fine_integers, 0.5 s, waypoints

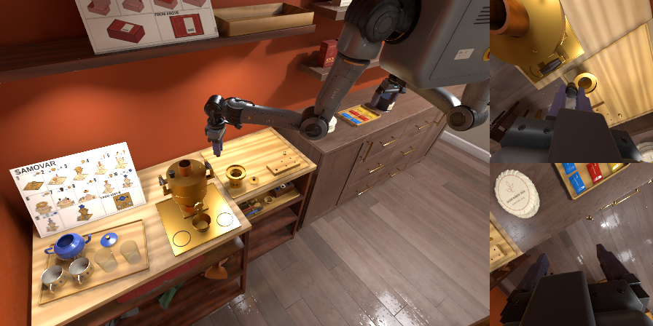R 367 -270 1108, 16 -1 -99, -7 -100 0, 94. L 259 623 1051, 0 -1 -100, 87 -49 0, 22. Base. Camera -565 763 1732, 71 -22 -67, -28 -96 3
36739,-26987,110812,31277,-1040,2497,9400,25899,62317,105052,27049,15845,-28,2223,0,0,0

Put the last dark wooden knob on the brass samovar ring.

36758,-26994,110761,31256,-1054,2351,9400,22194,70789,106858,25527,18304,-35,1328,-7,20,0
